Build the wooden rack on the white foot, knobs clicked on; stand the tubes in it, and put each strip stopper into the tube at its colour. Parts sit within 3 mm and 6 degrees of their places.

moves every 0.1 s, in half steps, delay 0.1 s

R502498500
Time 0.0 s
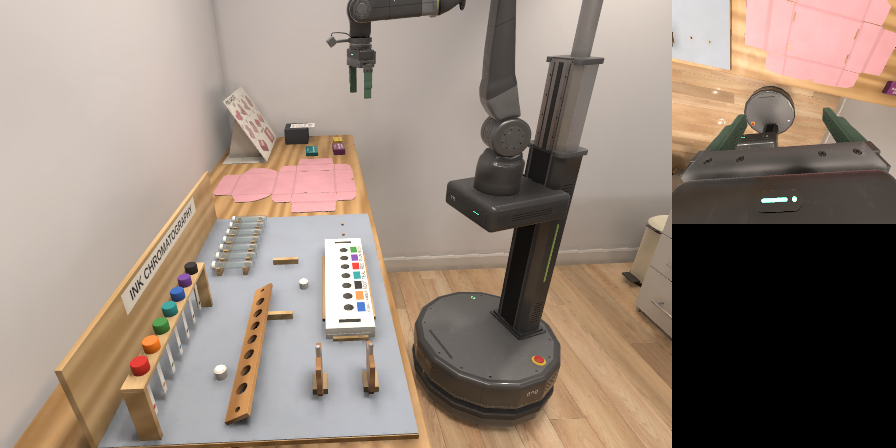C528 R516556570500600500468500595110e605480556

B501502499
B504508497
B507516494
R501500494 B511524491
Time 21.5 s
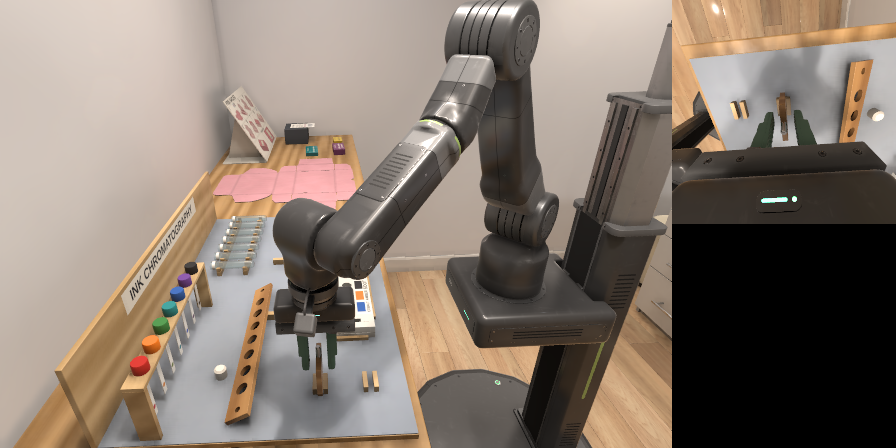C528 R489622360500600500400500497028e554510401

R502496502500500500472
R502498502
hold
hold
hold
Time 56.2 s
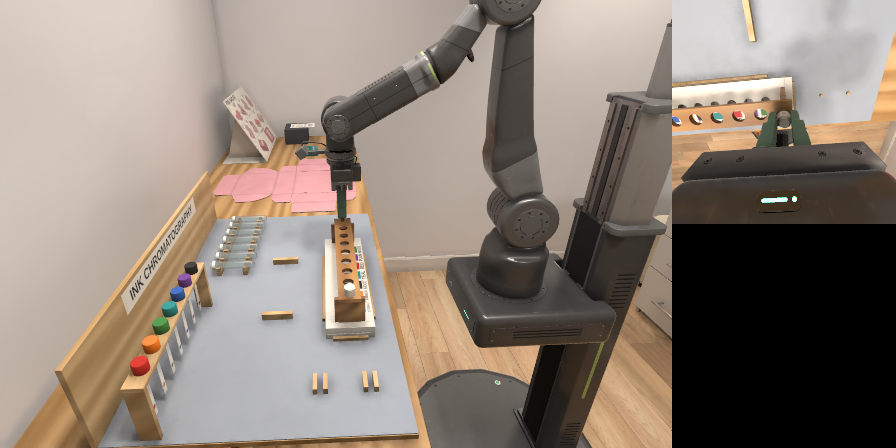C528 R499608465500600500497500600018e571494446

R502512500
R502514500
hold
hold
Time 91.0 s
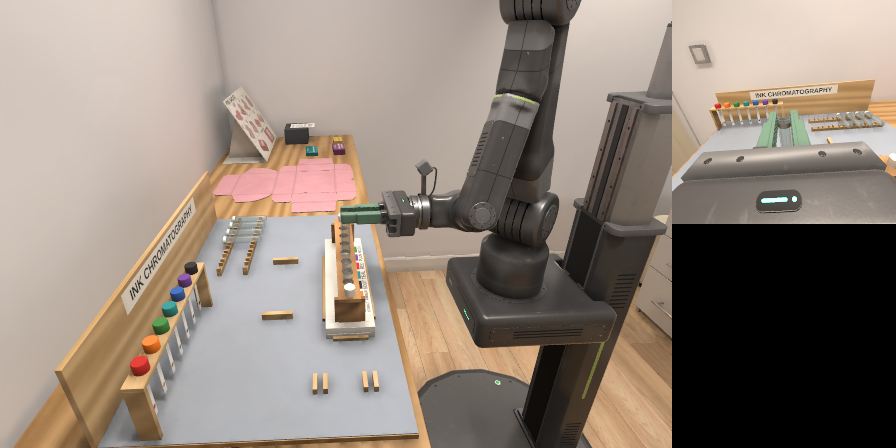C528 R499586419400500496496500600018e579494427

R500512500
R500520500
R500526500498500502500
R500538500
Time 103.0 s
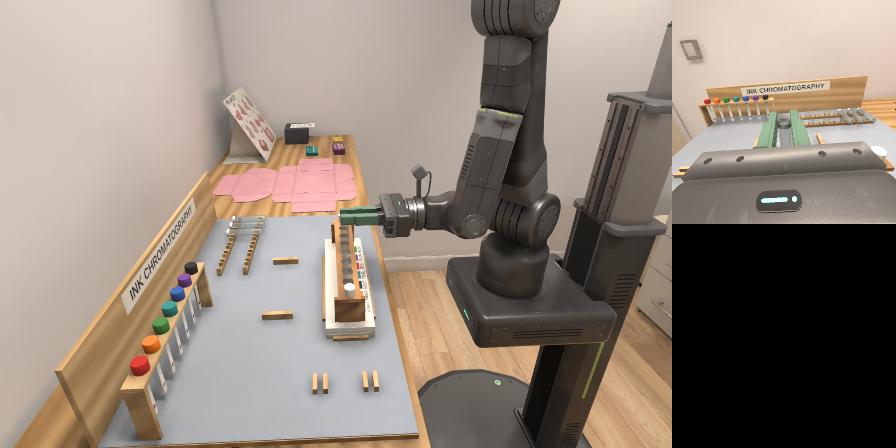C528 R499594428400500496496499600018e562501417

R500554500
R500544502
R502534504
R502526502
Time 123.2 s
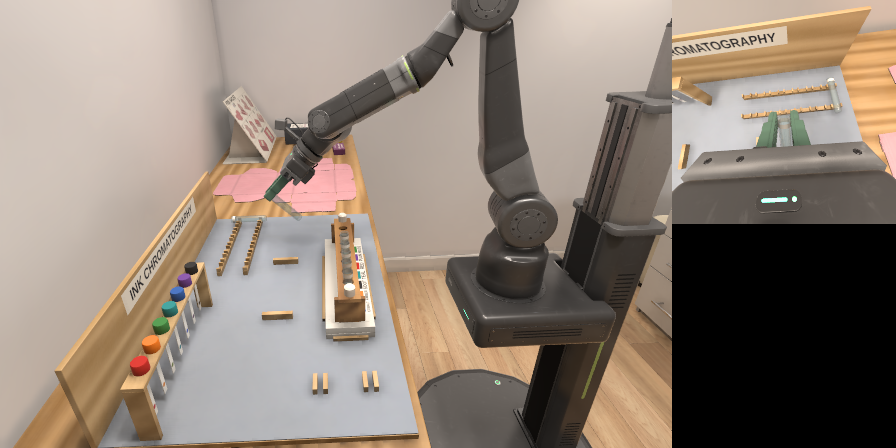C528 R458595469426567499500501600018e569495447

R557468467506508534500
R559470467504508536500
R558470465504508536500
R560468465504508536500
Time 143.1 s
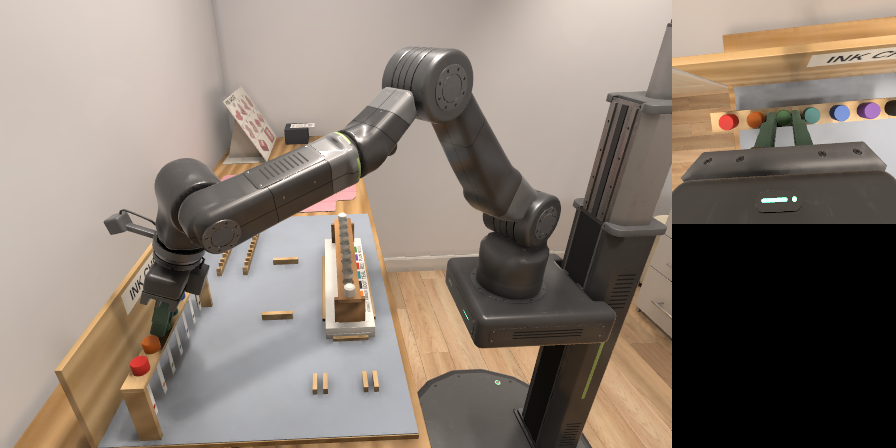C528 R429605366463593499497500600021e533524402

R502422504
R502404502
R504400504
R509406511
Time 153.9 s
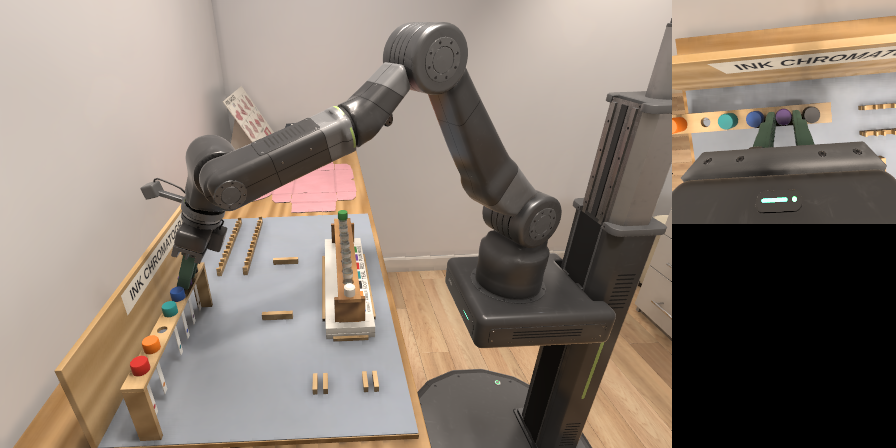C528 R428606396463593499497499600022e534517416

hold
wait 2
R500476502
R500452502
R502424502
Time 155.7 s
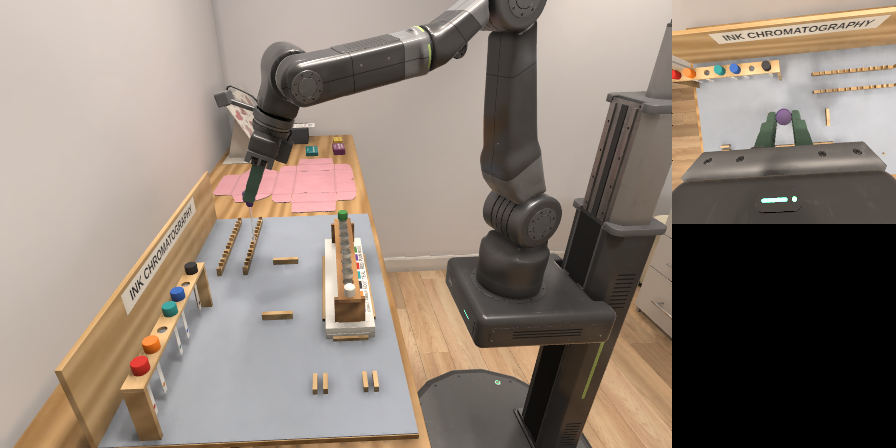C528 R462574419462592499497500600021e572495435

R588494560
R588496560
R586496561
R586496561
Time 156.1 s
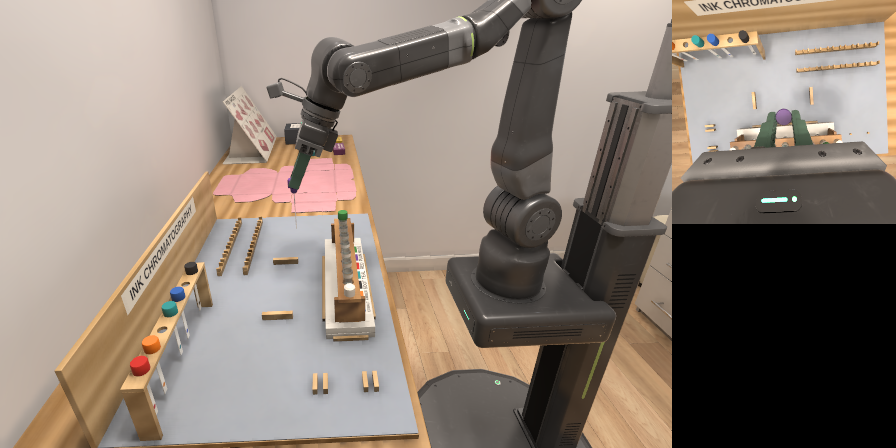C528 R481573433462592499496500600021e591491443

R583498559
R577508554
R563520543
R539528528
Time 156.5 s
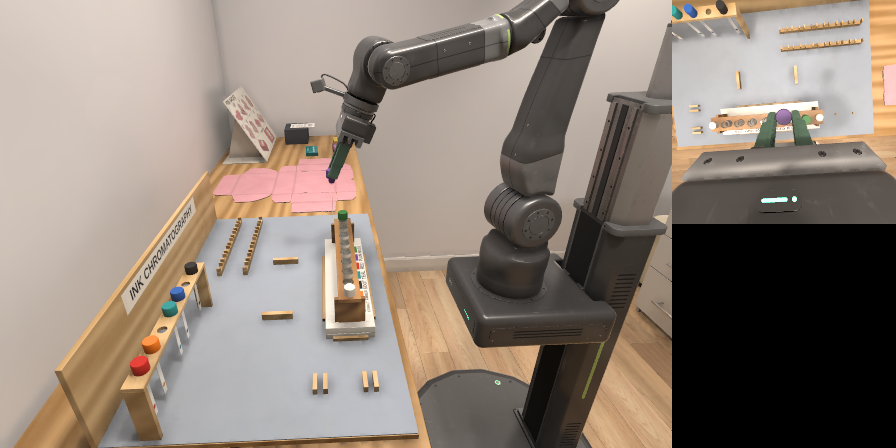C528 R498575444462592499496500600021e608492447

R518530514
R504520504
R500506500
hold
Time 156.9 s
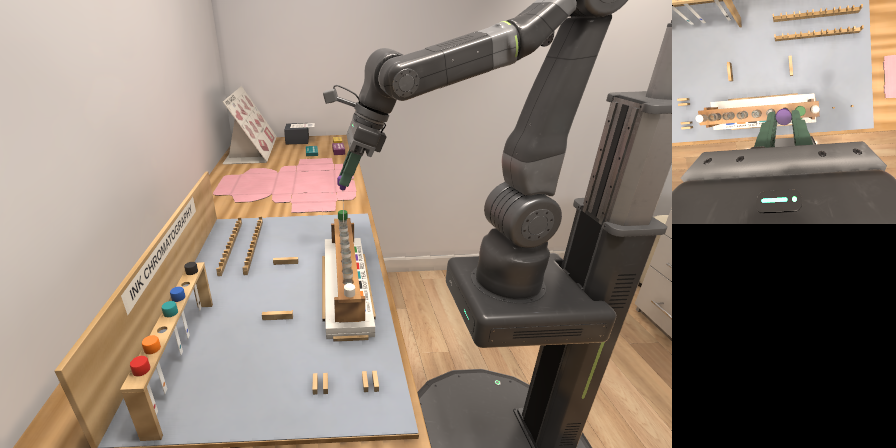C528 R501580446462593499497500600021e609492447

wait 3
R498500498
hold
R498500498
hold
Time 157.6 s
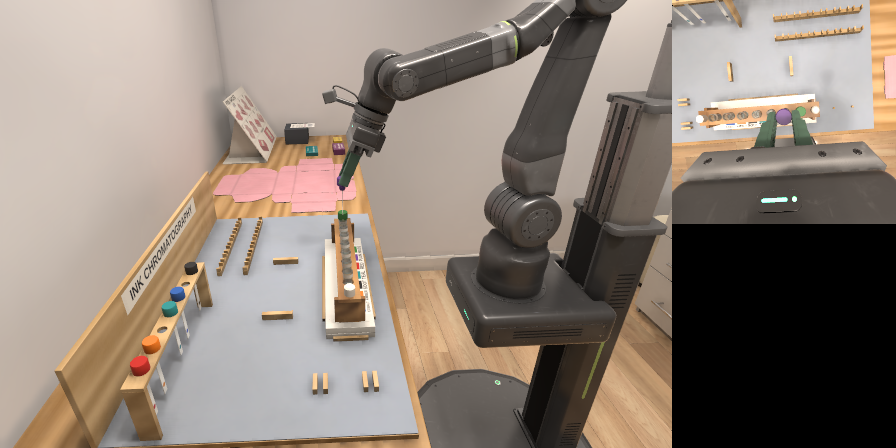C528 R500580446462593499497500600021e608492447

hold
R502506500502500500500
R502512500506500501500
R502520500
R500530502502500500500
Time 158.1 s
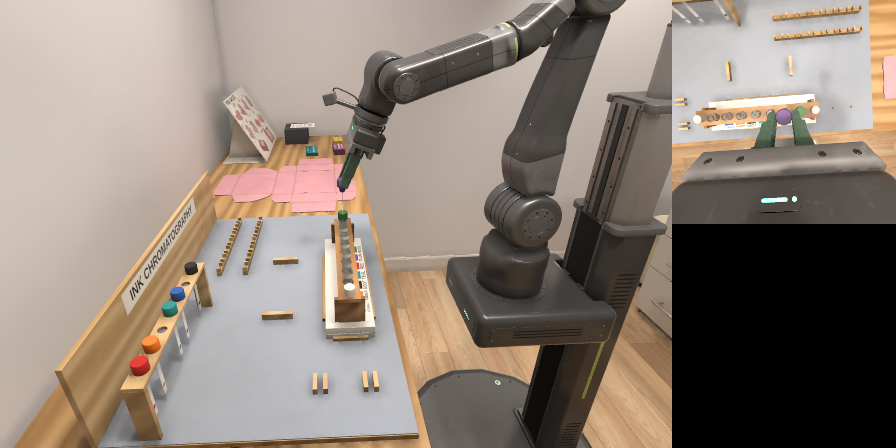C528 R500581446462592502497497600021e608492447

R500550502
R500566500
R500568500
R500564500
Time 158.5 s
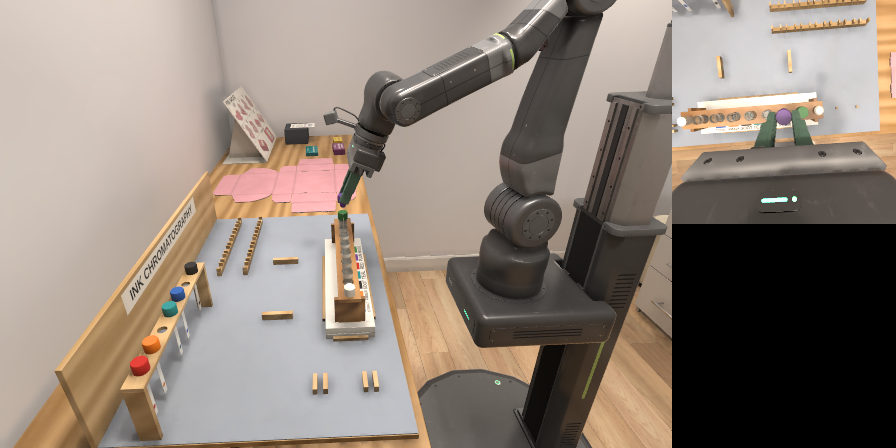C528 R500593446462593502497497600021e600491445

R502552500
R502536500
R500526500
R500520500
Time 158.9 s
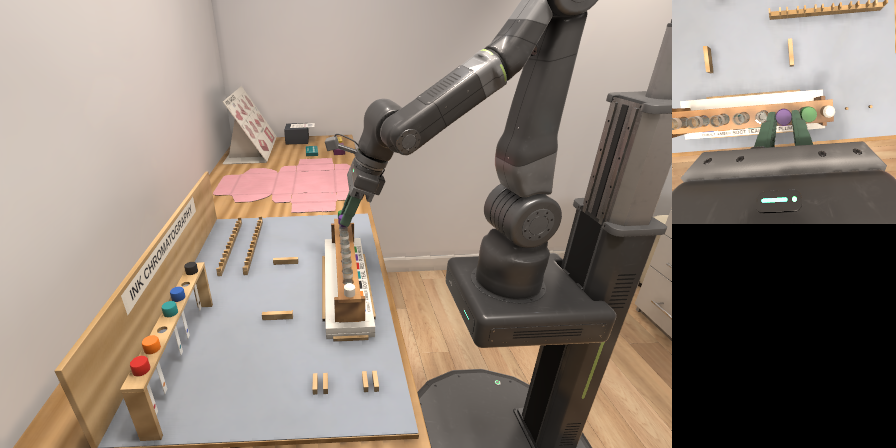C528 R500603446462592502497497600021e594491444

hold
hold
hold
R502510500
R502504500500500496510
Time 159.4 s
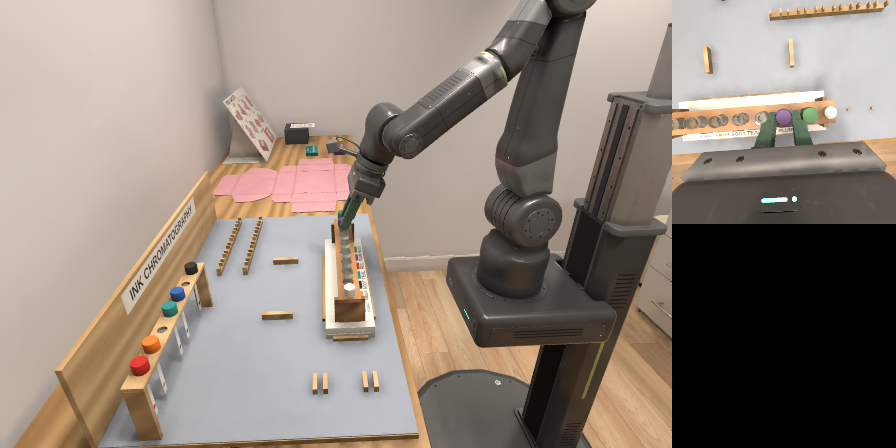C528 R500604446461592502497497600021e594491444

R500504502500500496504
hold
R500502500
hold
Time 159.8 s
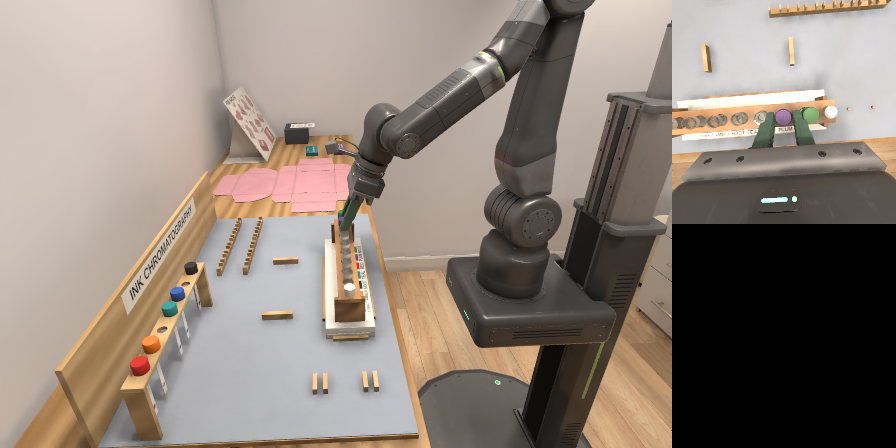C528 R500604446462593502496497600025e593491444

hold
R500496500
R500480500
R500460498500500500504
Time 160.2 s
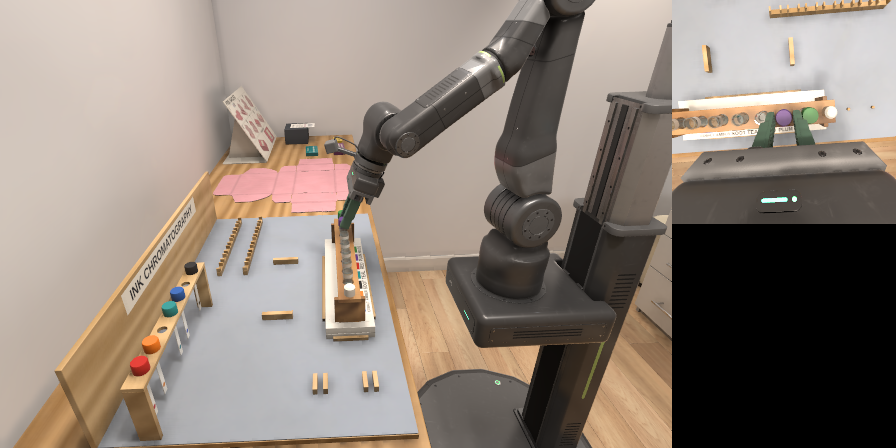C528 R500602446462593502496497600025e595491444

R490454483
R478456462
R461470440
R449484421
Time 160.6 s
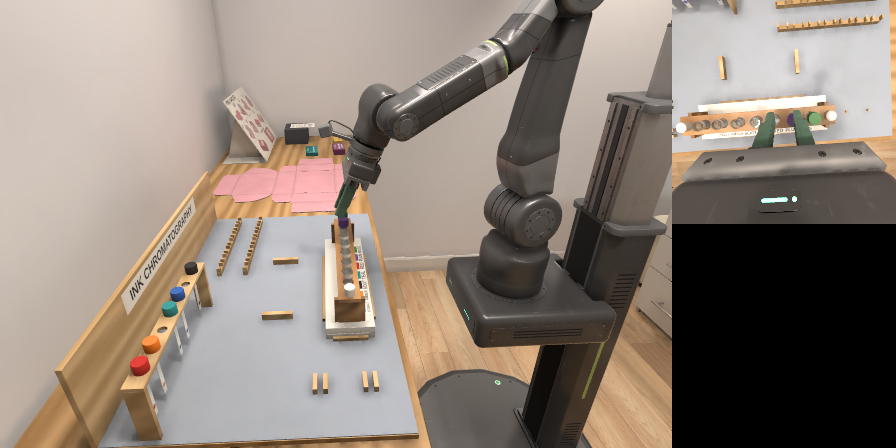C528 R495593438462593502497497600029e596491444

R442494412
R444500412498500500500
R444502414
R444500414
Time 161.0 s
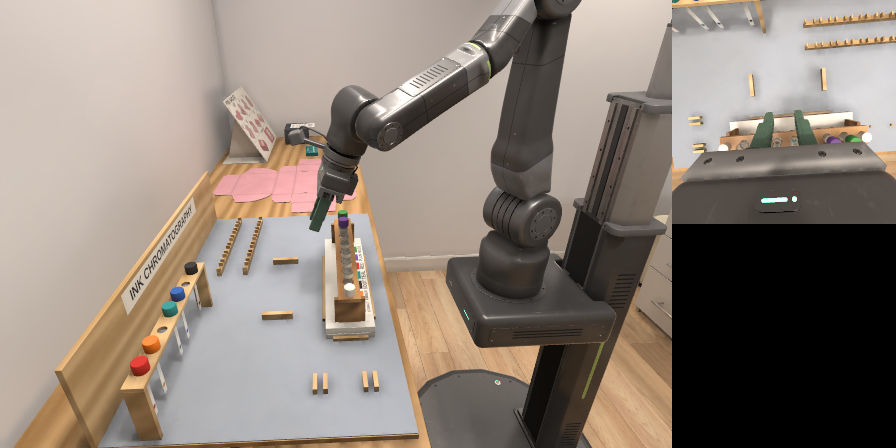C528 R482593419463593502497497600029e582493437

R444498414
R446498414
R446500414
R444500414
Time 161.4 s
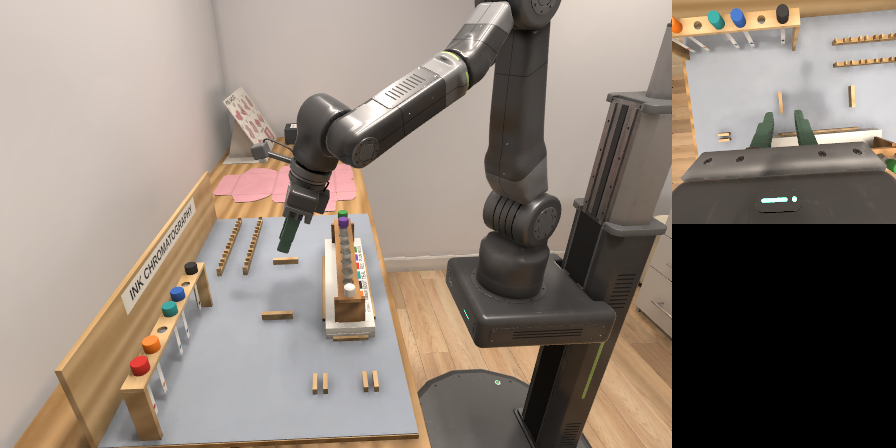C528 R470593399463593502497497600029e568497427

R444500414496500500500
R446498414
R446498414
R446498414
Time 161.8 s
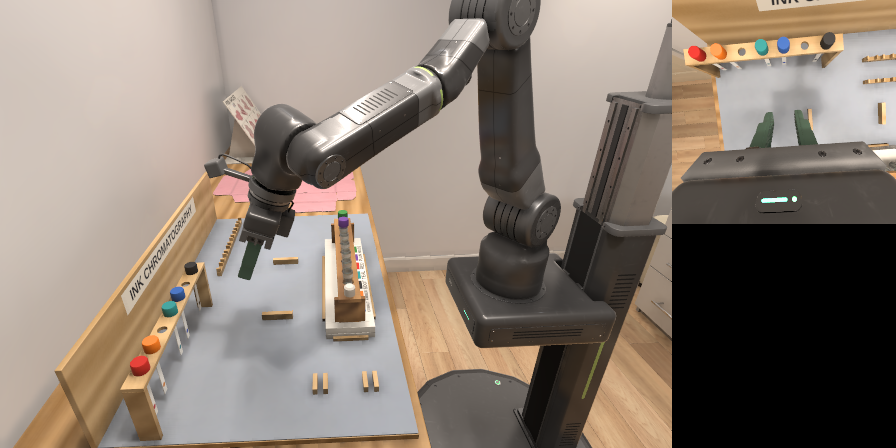C528 R457593379463593500497498600029e556504415

R446498416
R446498416
R444500416
R446502418
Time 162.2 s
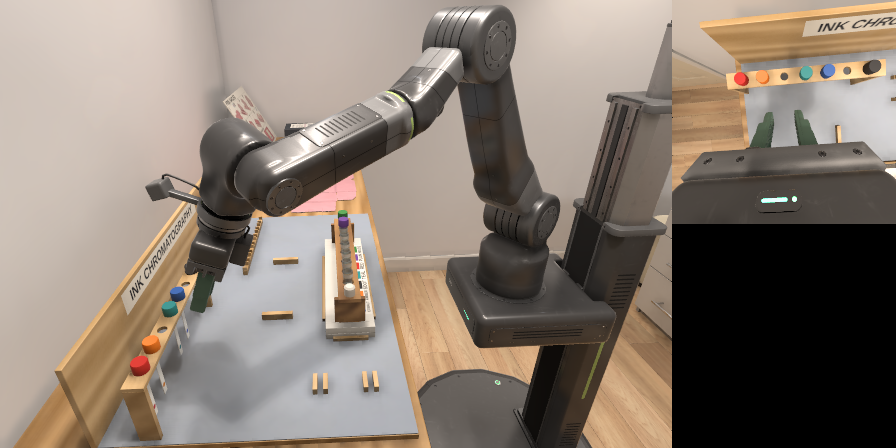C528 R444593360463593500497498600029e544515402

R449510425496498502500
R453518439
R463524462498500500500
R478528484
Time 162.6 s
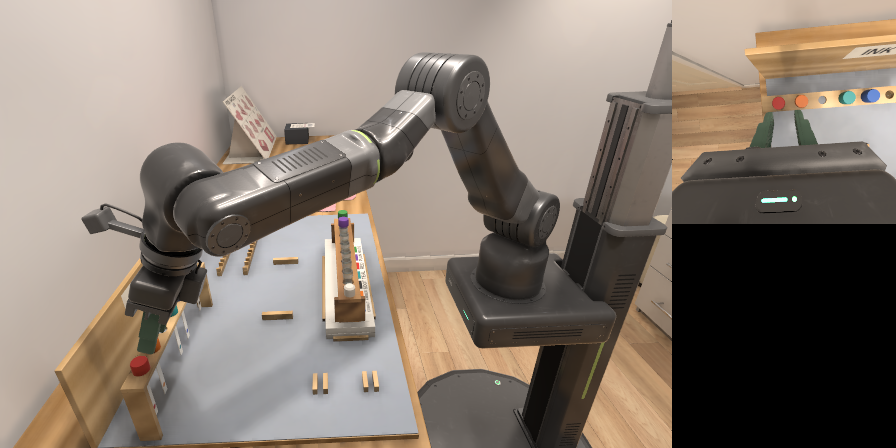C528 R433597346463593499497499600029e534529392

R492516497
hold
R502498502
hold
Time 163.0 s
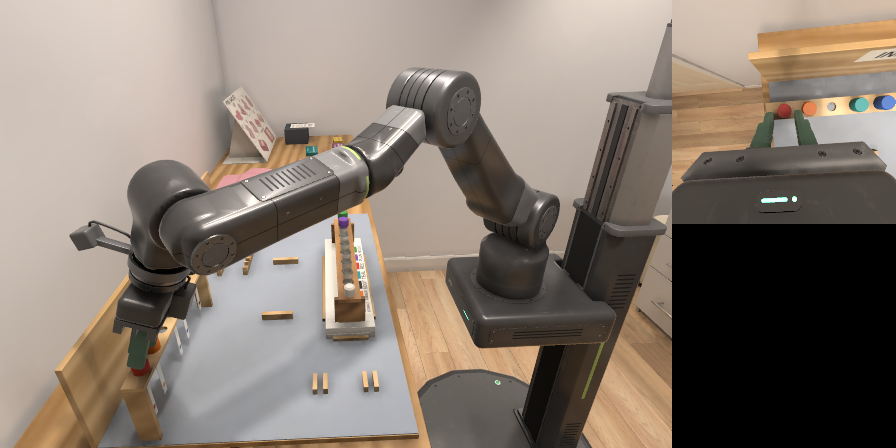C528 R432600345463593499497500600029e533530391

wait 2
R502496504
R505496506
R504496504
hold
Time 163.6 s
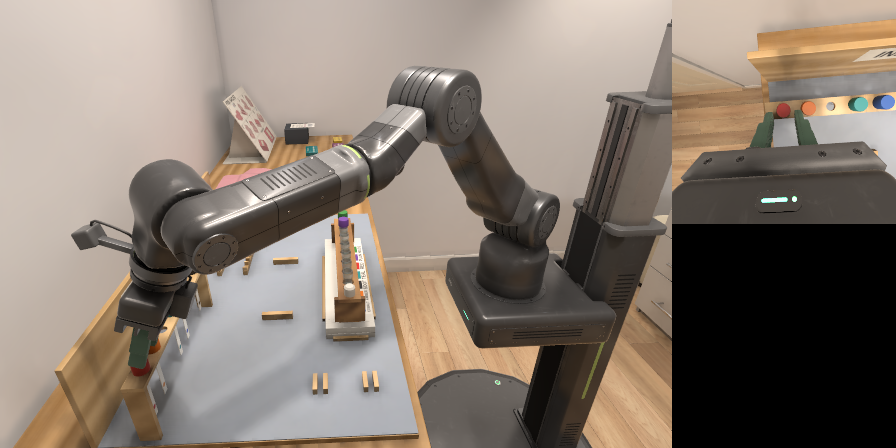C528 R432600346463593499497500600029e533530392

hold
hold
R496512502
R492524501
R490528501
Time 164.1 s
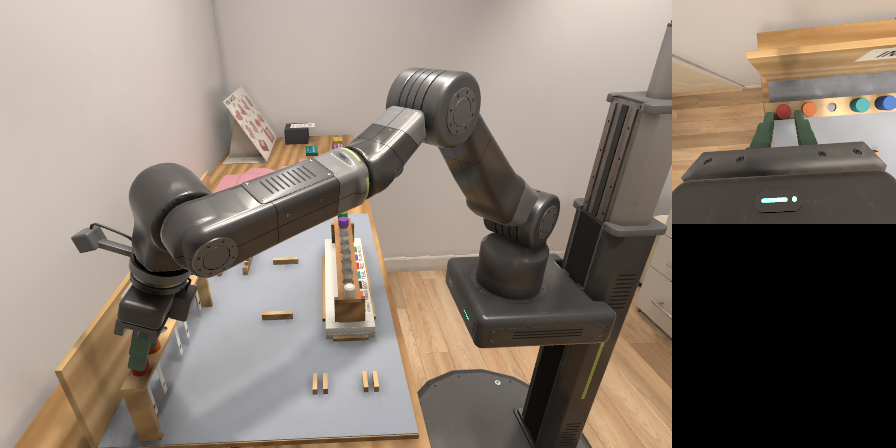C528 R431603346463593499496500600029e532532391

R492520503
R496510502
hold
hold
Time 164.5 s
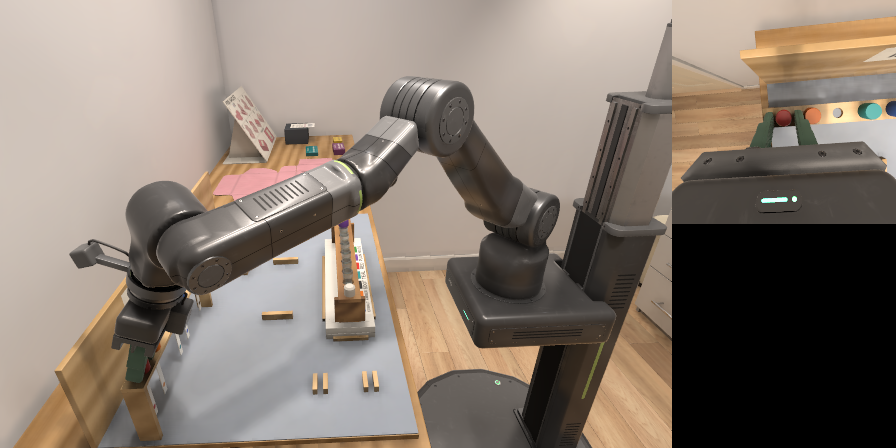C528 R430606346463593499497500600029e531533390

R502498502500500500471
hold
hold
hold
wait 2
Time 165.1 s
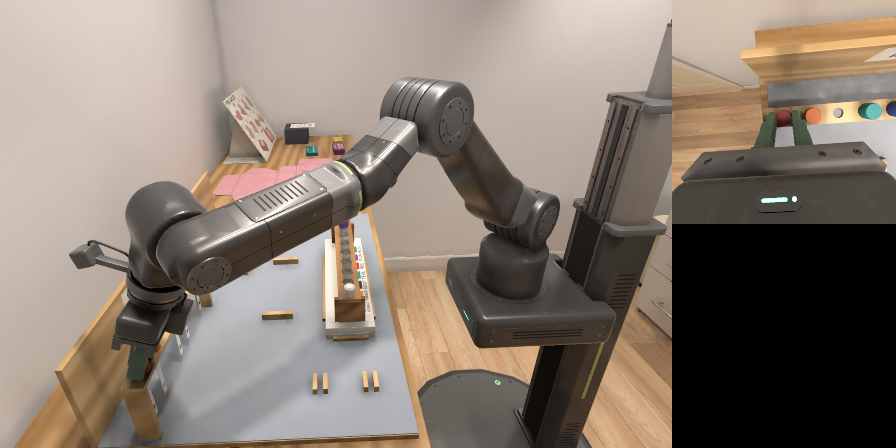C528 R430606346463593499497500600021e531533390

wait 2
R502474504
R502448504
R502422502
R502406502
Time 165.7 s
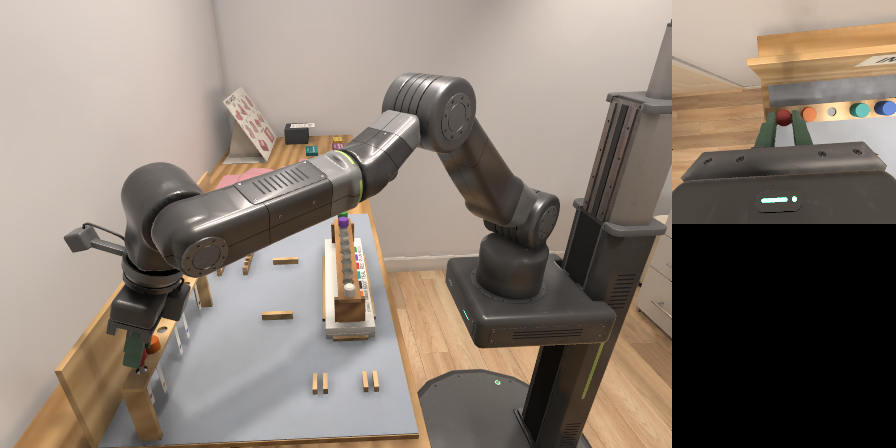C528 R430596346463593499497500600021e532532391

R505398506
R510404513
R524422533
R540442554
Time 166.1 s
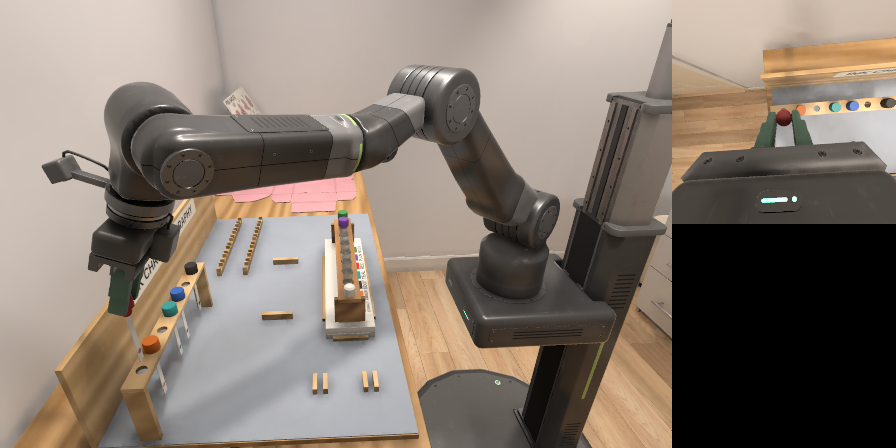C528 R432576349463593499496500600021e535527394

R557462572
R564482583
R566492587
R568498587
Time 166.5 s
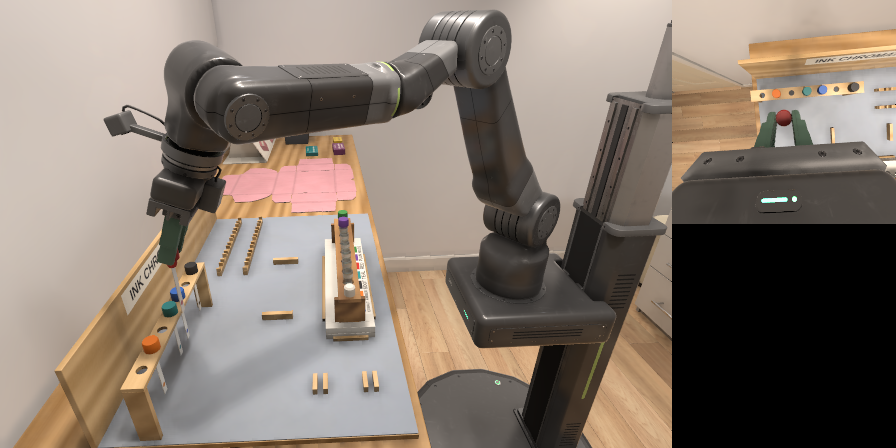C528 R445571366462593499496500600021e549509409

R568500587
R566500587
R566500587
R566500587
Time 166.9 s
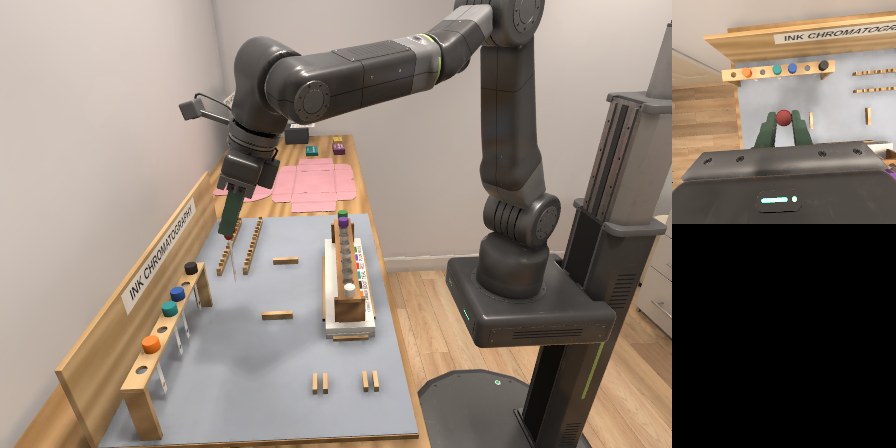C528 R460571385462593499496500600021e565499423

R568500587
R568500587
R566500587
R566500587
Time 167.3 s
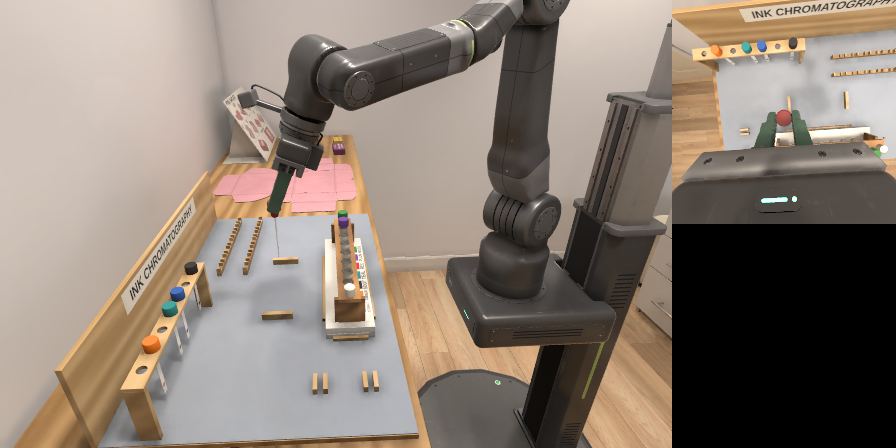C528 R475572404462593499496500600021e580493435

R566500585
R566502585
R566502585
R564504585
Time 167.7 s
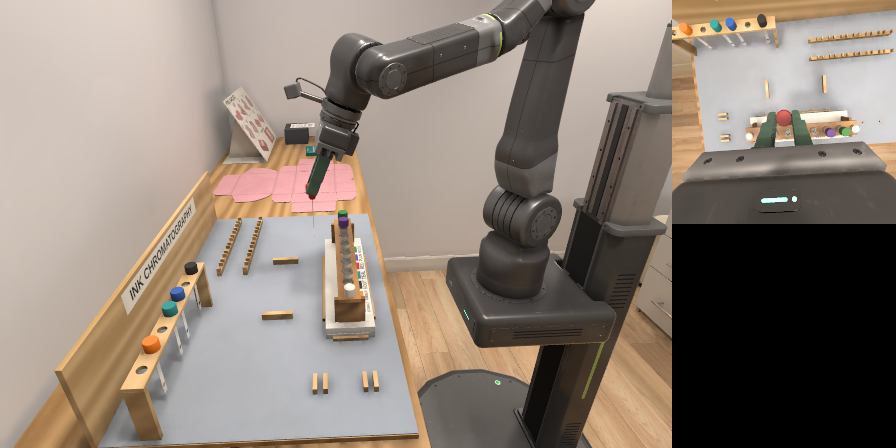C528 R490572423462593498496500600021e597491445

R557512576
R548522563
R531530541
R514532518
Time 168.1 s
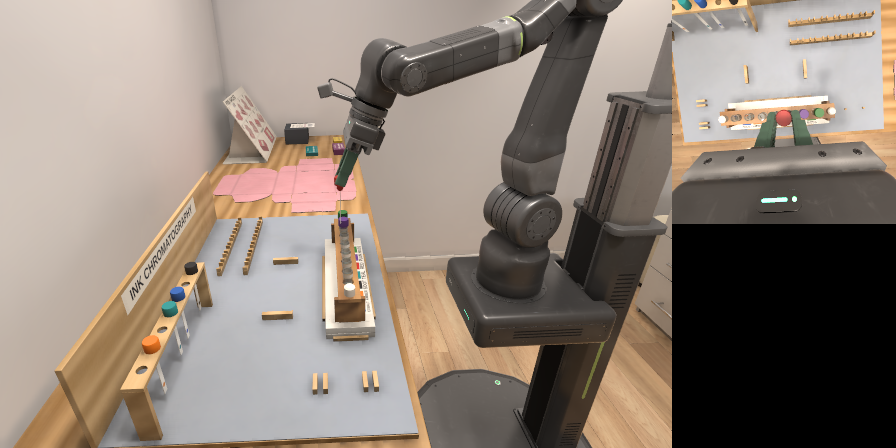C528 R500577437462593499496500600021e608492448

R505520506
hold
R500500500
hold
hold
